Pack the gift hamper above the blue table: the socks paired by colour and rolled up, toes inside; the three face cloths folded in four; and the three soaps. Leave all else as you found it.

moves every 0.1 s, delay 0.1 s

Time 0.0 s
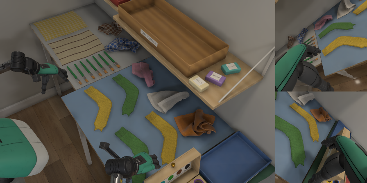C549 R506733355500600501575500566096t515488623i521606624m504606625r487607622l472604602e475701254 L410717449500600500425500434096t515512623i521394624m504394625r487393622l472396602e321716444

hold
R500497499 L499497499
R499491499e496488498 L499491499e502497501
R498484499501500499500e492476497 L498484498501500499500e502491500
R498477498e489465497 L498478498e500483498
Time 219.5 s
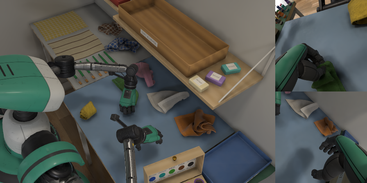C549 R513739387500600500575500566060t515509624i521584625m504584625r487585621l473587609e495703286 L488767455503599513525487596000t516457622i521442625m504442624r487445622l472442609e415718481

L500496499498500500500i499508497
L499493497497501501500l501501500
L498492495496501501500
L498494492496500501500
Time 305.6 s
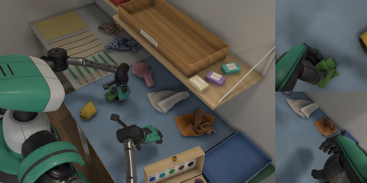C549 R513739387500600500575500566060t515509624i521584625m504584625r487585621l473587609e495703286 L472764474450572548448431550016t515468624i521437625m504437625r487441622l472439609e405714488

L497497502492500492500
L497496502489500489500
L497495502488500488500
L496496503488500488500
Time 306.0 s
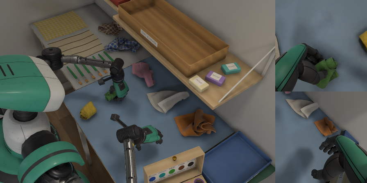C549 R513739387500600500575500566060t515509624i521584625m504584625r487585621l473587609e495703286 L471763475461585537439447559016t515468624i521437625m504437625r487441621l472440609e396715491

L496496503488500488500
L496497503488500488500
L496497503488500488500
L496497504488499488500
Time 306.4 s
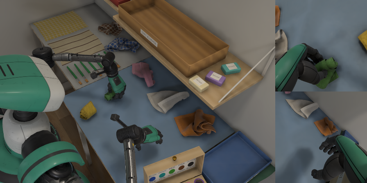C549 R513739387500600500575500566060t515509624i521584625m504584625r487585621l473587609e495703286 L470762475476594524432466565016t515468624i521437625m504437625r487441621l472440609e387716493

L496497504488499488500
L496498504488500488500
L496498504488500488500
L496498504488500488500
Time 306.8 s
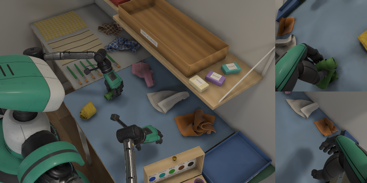C549 R513739387500600500575500566060t515509624i521584625m504584625r487585621l473587609e495703286 L469761476495600505428493569016t515468623i521437625m504437625r487441621l472440609e373717493

L495499504488500488500e477498499
L495500504488500488500
L495500504488499488500
L496500504488499488500
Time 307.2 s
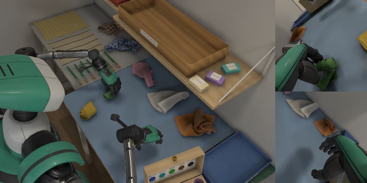C549 R513739387500600500575500566060t515509624i521584625m504584625r487585621l473587609e495703286 L468761477513598488429518568016t515467623i521437625m504437625r487441621l472440609e364717492

L496501504489500489500
L495501504489500489500
L495501504488500488500
L495502504488500488500
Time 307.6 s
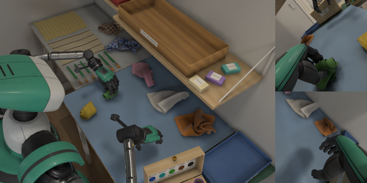C549 R513739387500600500575500566060t515509624i521584625m504584625r487585621l473587609e495703286 L467761479530591472434541563015t515467623i521437625m504437625r487441621l472440609e358719490

L496502504488500488500
L496503504488500488500
L496503504488500488500
L496503503489500488500e498519491
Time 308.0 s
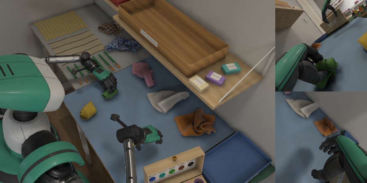C549 R513739387500600500575500566060t515509624i521584625m504584625r487585621l473587609e495703286 L466761480544580459442560555015t515467623i521437625m504437625r487441621l472440609e356722489

L497503503491500490500e500519491
L498503502493500493500
hold
L500500500499500499500
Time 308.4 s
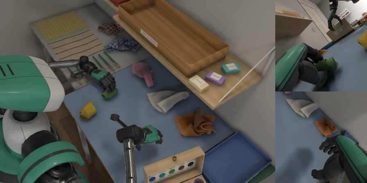C549 R513739387500600500575500566060t515509624i521584625m504584625r487585621l473587609e495703286 L465762481553568450450573547015t515467623i521437625m504437625r487441621l472440609e356730485

hold
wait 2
L499499500503500504500e498500500
L499498501507499508500t500497500i499502500r500499500l500499500
L498498501509499510500t500503500i499499500m500498499r500495500l500494500e497491504
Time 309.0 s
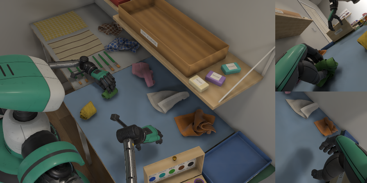C549 R513739387500600500575500566060t515509624i521584625m504584625r487585621l473587609e495703286 L465762481552570451449571548015t515467623i521437625m504437625r487441621l472440609e356730485

L498497502509500510500t500505501i500498500m500497500r500493500l500492500
L498498502508500509500t500510501i500493500m500493500r500489500l500490500
L498499502508500508500t499505500i500497500m500497500r500495500l500495500
L498498502508500508500t499508500i500493500m500494500r500493500l500493500
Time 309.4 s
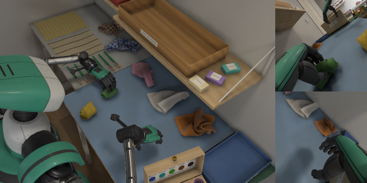C549 R513739387500600500575500566060t515509624i521584625m504584625r487585621l473587609e495703286 L464762482540583462438555556028t515475625i521431625m504432625r487431621l472430609e355724487

L498498502508500508500t500502500i500499500m500499500r500499500l500498500
L498498502508500509500t500505500i500495500m500494500r500494500l500494500
L498498501509500509500t500502500i500498500m500498500r500497500l500497500
L499496500510500510500t500503500i500497500m500497500r500497500l500497500
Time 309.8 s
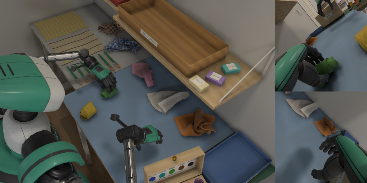C549 R513739387500600500575500566060t515509624i521584625m504584625r487585621l473587609e495703286 L462761483531591471433542561036t515479624i521428625m504428625r487428621l472426609e355721489

L501495499510500511500
L502495498510501511500
L502496498511501511500t500499500
L502496498511500511500t500499500i500501500
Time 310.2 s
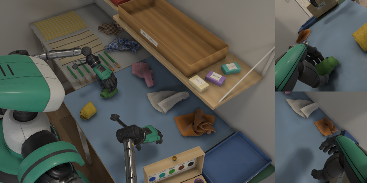C549 R513739387500600500575500566060t515509624i521584625m504584625r487585621l473587609e495703286 L462760483514598487428519567041t515481624i521425625m504425625r487425622l472423609e360719491

L502495498511500511500t500498500i500502500m500502500r500501500l500501500
L503495497511500511500t501495500r500506500l500506500
L503496496511500511500t500499500r500502500l500501500
L503496497511500511500i500501500l501500500
